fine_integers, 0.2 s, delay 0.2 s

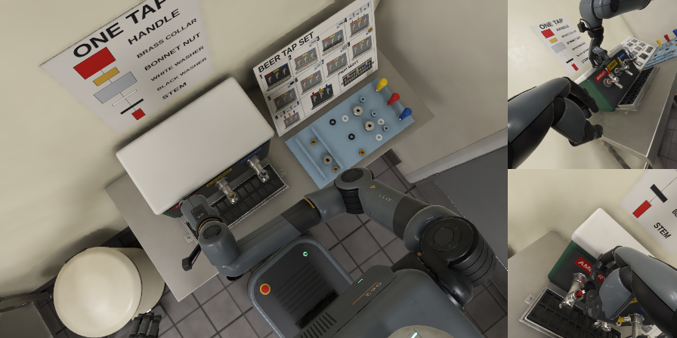R 480 102 1015, 0 -1 -100, 100 -9 1, 7, tips 17 29 108, 25 60 109, 6 45 64, -14 43 57. L 330 371 976, 37 -39 -84, -61 59 -54, 22, tips 17 -27 123, 25 -66 124, 6 -66 125, -14 -66 121. Base. Camera 316 44 2107, 15 -13 -98, -65 -76 0
47967,10206,101499,23114,21166,-7,660,1657,2916,10774,2511,5983,10916,560,4469,6406,-1358,4318,5689,33009,37128,97638,-10966,26188,-7694,2200,1653,-2736,12316,2524,-6595,12448,560,-6576,12490,-1430,-6618,12103,0,0,0

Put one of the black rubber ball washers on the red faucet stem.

47751,10100,100838,23123,21168,30,0,1823,3498,10559,2514,5418,10627,560,4471,6481,-1347,4322,5681,32988,37116,97651,-10962,26185,-7694,2218,1676,-2675,12290,2481,-6604,12445,560,-6560,12467,-1400,-6588,12100,-2,-1,-2
